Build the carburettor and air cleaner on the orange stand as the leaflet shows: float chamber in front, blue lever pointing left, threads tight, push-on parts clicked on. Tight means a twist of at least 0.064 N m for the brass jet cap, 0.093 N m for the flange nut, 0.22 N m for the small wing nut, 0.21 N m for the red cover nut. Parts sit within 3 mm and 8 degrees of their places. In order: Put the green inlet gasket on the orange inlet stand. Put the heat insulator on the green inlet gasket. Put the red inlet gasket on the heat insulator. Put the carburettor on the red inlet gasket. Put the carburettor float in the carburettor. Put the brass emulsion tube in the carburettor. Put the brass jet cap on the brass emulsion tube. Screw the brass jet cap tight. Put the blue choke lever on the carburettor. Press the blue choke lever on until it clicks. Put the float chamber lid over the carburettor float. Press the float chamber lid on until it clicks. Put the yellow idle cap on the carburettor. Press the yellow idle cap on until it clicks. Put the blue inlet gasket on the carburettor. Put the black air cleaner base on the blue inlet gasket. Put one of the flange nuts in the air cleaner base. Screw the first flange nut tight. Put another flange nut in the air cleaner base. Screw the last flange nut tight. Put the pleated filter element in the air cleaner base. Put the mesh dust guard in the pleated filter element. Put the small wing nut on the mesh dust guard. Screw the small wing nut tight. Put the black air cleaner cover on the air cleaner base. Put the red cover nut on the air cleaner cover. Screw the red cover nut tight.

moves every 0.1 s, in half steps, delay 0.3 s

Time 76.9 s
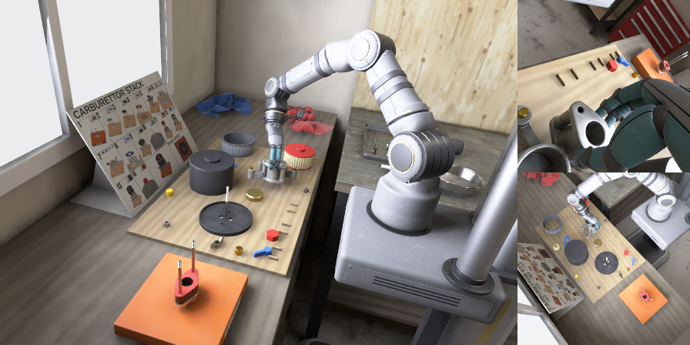C529 R528627491499600500490500400035t513515605i520563605m505561605e574541470

R452450377500544500500
R451454375498544501500
R451454375498544501500
R449454374498546501500
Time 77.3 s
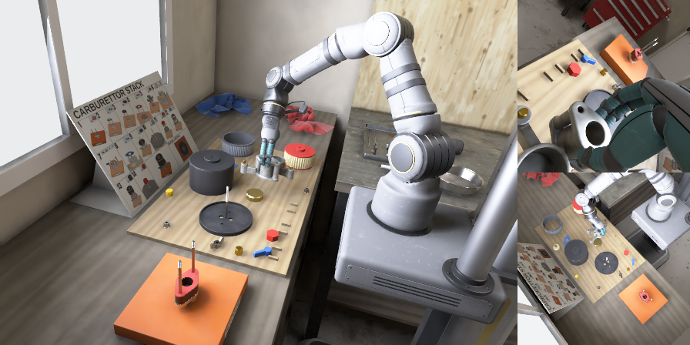C529 R521617475500600501469501405035t513515605i520563605m505561605e577530459

R449454374500546500500
R449456374500546500500
R449456376500544500500
R449456376498544501500
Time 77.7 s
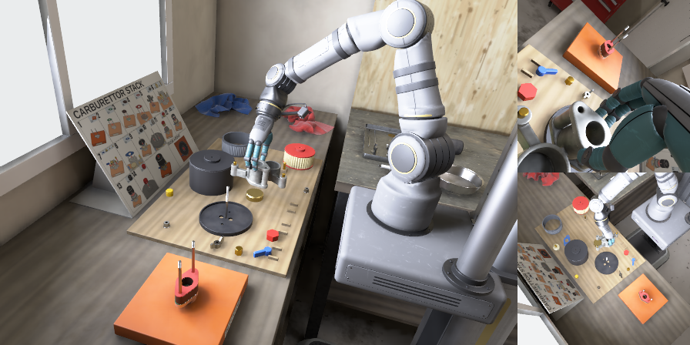C529 R513610455499600500447500415035t513515605i520563605m505561605e580522446

R449456376498544501500
R449454376498544501500
R449454376500544500500
R449454376500544500500
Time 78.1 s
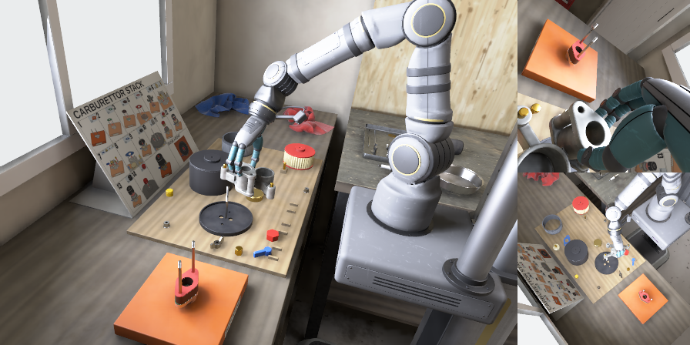C529 R505604436500600501428500430035t513515605i520563605m505561605e584517433

R449454376500546500500
R449456376498546501500
R449454374498546501500
R448458372498544501500
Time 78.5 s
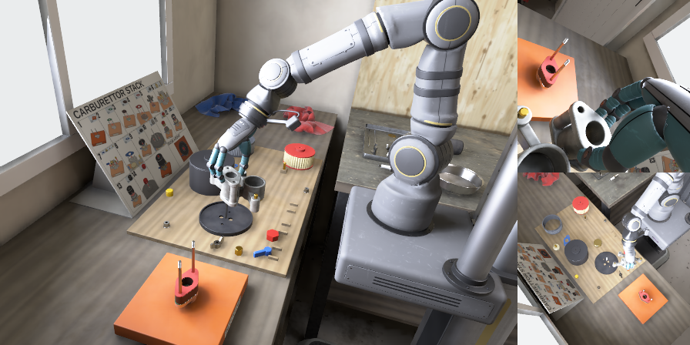C529 R498598416500600501414501449035t513515605i520563605m505561605e588516425

R446466373499546503500
R446482377499546503500
R452510394500544504500
R461536417500538504500
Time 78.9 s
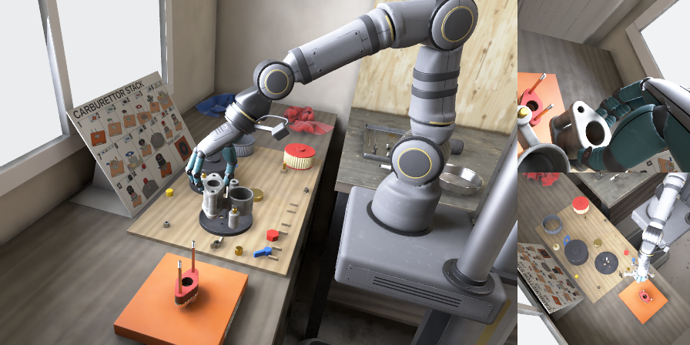C529 R490591397502600501405502470035t513515605i520563605m505561605e586516424

R475550447499532503500
R485552472499524503500
R494536490
R497520499500508500500
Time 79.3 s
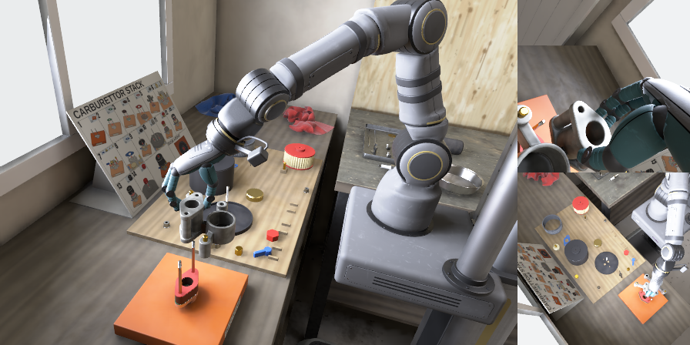C529 R483593380501600501400501492035t513515605i520563605m505561605e574520423

hold
hold
R501498504
hold
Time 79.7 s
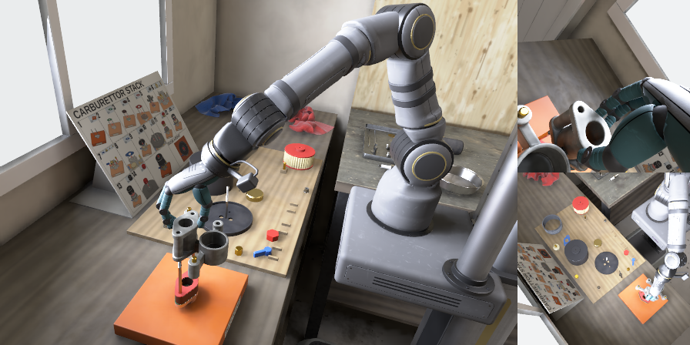C529 R482599377500600501400500500035t513515605i520563605m505561605e569522420

R501498504
R500500506499500498500
R502504510499500496500
hold
R501502508499500496500
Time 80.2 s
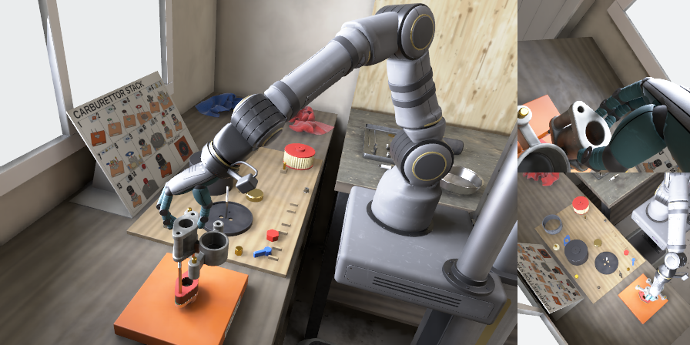C529 R482599377500600501400500501035t513515605i520563605m505561605e568522420

hold
hold
hold
R501496502
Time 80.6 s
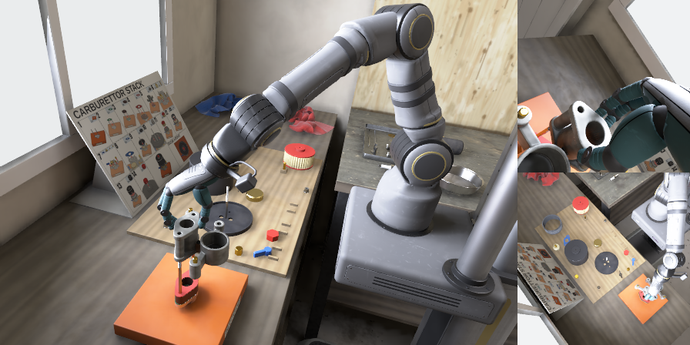C529 R482600378502600500400502501035t513515605i520563605m505561605e568522421

hold
hold
R501496504
R502496506
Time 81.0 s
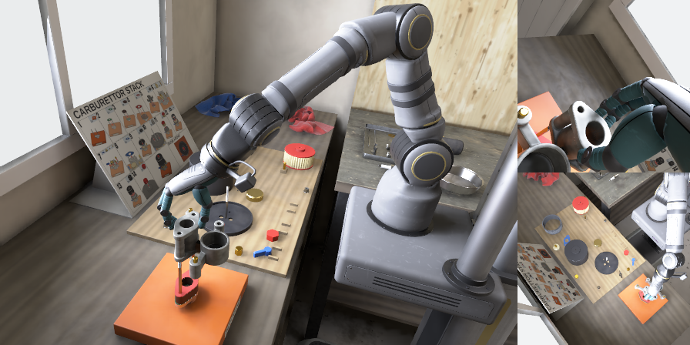C529 R482600379502600500400502501035t513515605i520563605m505561605e568522421

hold
hold
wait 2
R498496501
R497496499
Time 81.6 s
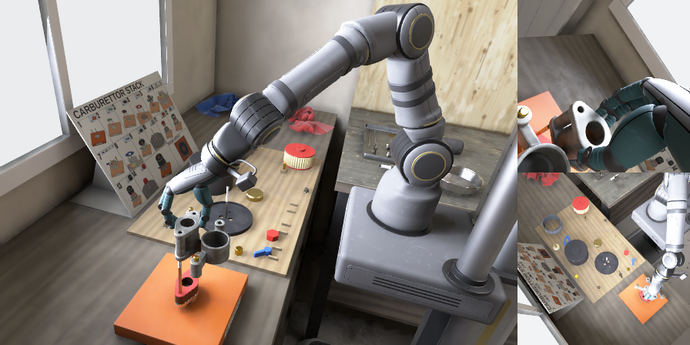C529 R482600379502600500400502501035t513515605i520563605m505561605e568522421

hold
hold
R500498500
hold
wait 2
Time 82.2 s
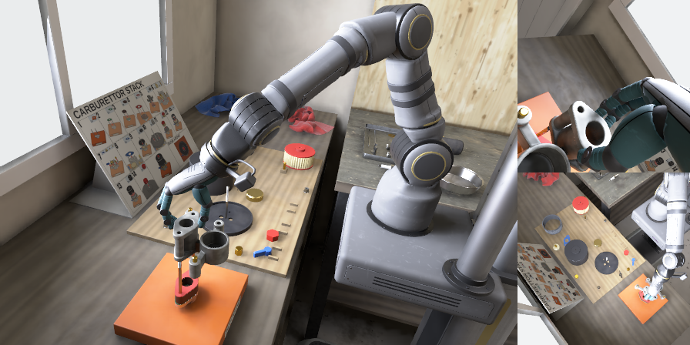C529 R482600379502600500400502501035t513515605i520563605m505561605e568522421

hold
R499498503499502498500
R499500503
R499504503
R501506502
R501508502
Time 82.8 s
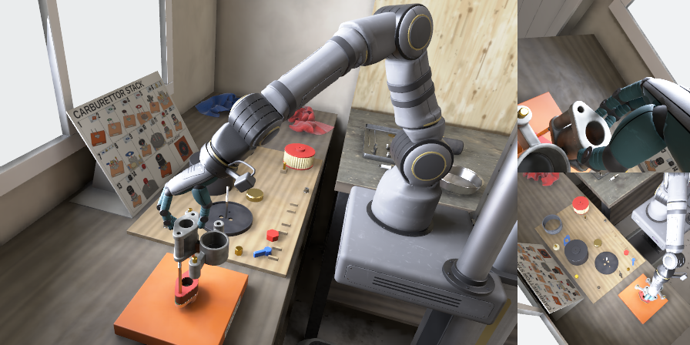C529 R482600378502600500400502501035t513515605i520563605m505561605e568522421

R501508504
R501508504
R501508504
R501504502500500500500
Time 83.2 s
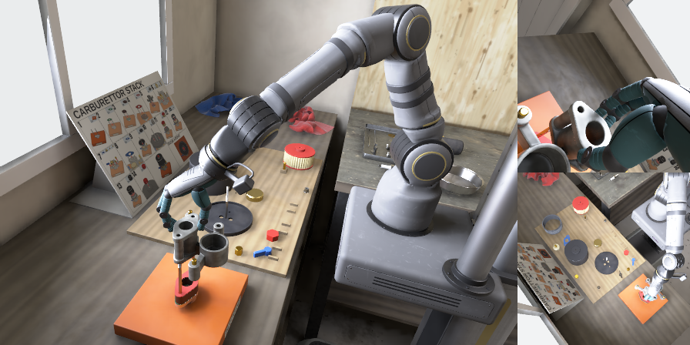C529 R482601378503600500400503502035t513515605i520563605m505561605e567523421

hold
hold
hold
R501510502
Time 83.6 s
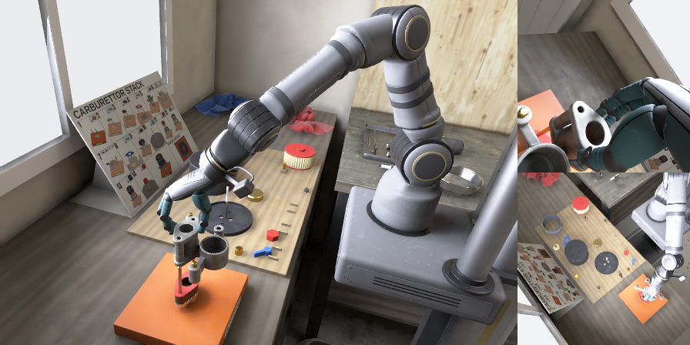C529 R482603379503600500400503502035t513515605i520563605m505561605e567523421

R501524502
R501534502
R501538502
R501538502
R501540502
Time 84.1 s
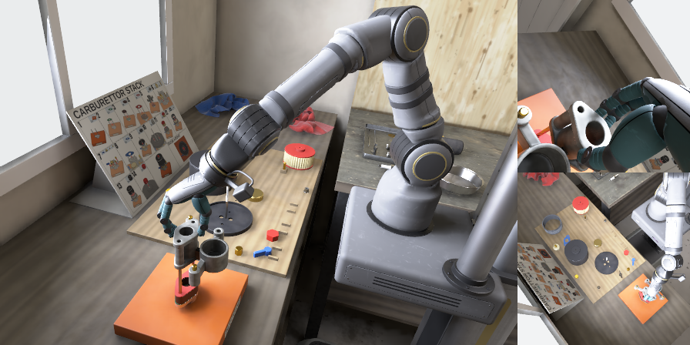C529 R482605378503600500400503502035t513515605i520563605m505561605e566523420

R501540502
R501540502
R501540502
R501538502
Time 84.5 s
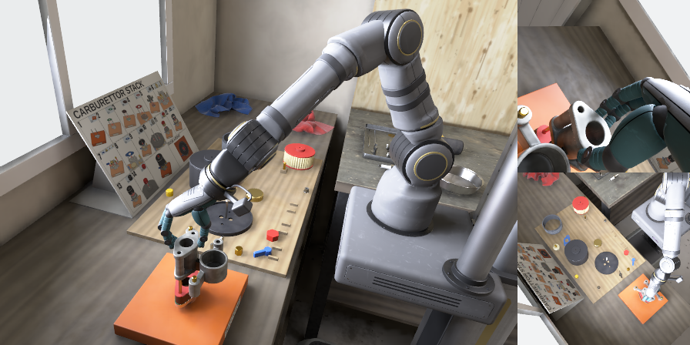C529 R482612378503600500400503501035t513515605i520563605m505561605e564525419

R501532502
R501524502
hold
hold
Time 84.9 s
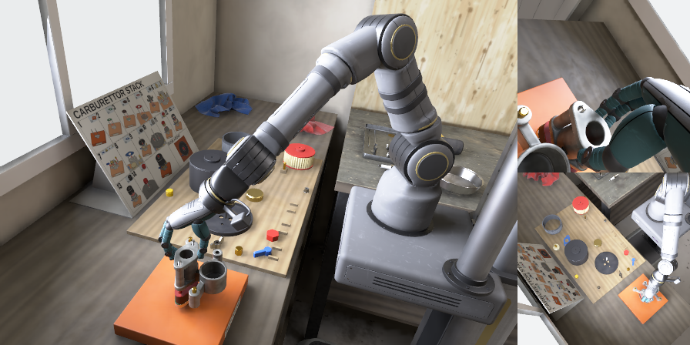C529 R482618378503600500400503501035t513515605i520563605m505561605e561526418

hold
hold
R500500504t501526492i499487497m500487495
R499500503t501506499i500498500m500498499
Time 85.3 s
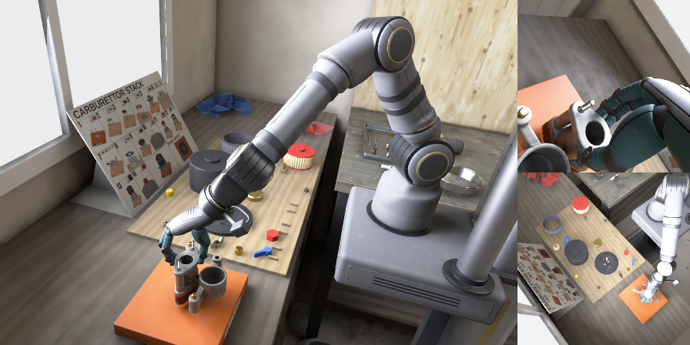C529 R482621378503600500400503502035t513515605i520563605m505561605e560527417

Rt500496500i500503500m500503500
Rt500496500i500504500m500504500
R501500502t500496500i500504500m500504501
Rt500497500i500503500m500504500
Rt501494500i500506500m500506500
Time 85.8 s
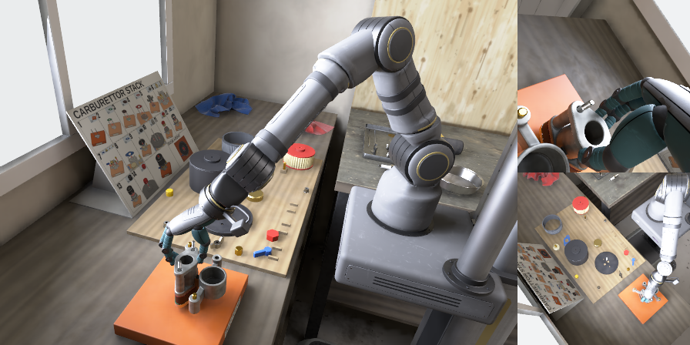C529 R482621378502600500400502502034t512515604i520562605m505561605e560527417

Rt501491500i500510500m500510500
Rt500493500i500508500
Rt500496500i500504500
Rt500499500
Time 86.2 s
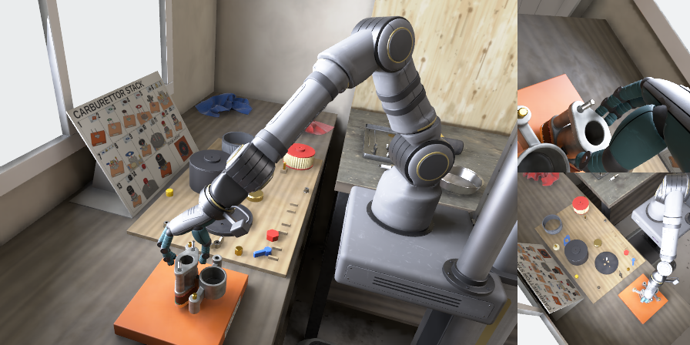C529 R482621378503600500400503502045t513509604i520568605m505566605e560527417

hold
Rt500501500
R499494503
R501486502
R501470502
R501456502
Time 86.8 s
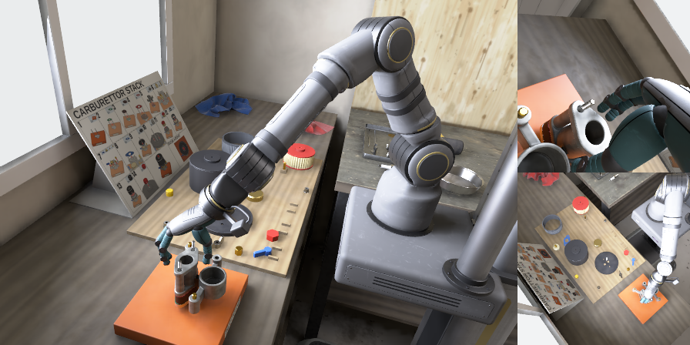C529 R482621378503600500400503502057t513504604i520574605m505573605e560527417

R501450502
R499454503
R501470502
R499482503
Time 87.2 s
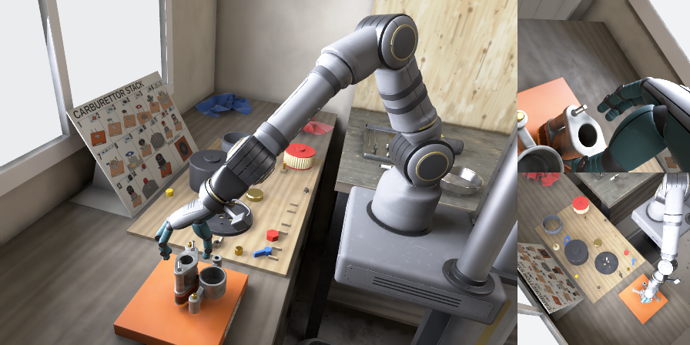C529 R482616378503600500400503502056t513505604i520574605m505573605e561526418

hold
hold
hold
hold
